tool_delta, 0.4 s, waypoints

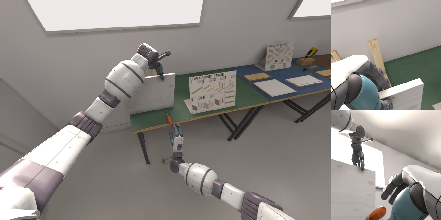R 54 724 510, -25 4 97, 39 -91 14, 44, tips 21 25 153, 33 90 154, 9 90 154. L -22 429 735, 34 94 10, 27 1 -96, 12, tips 22 -46 151, 33 -78 154, 10 -78 154. Base. Head 2 46. Camera 1536, 0 72 70, 100 0 0

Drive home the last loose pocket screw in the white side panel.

R499500500499500393500t500501500i500500500m500499500 L498502506500499499488t500480492i498515495m498513495 B500500500
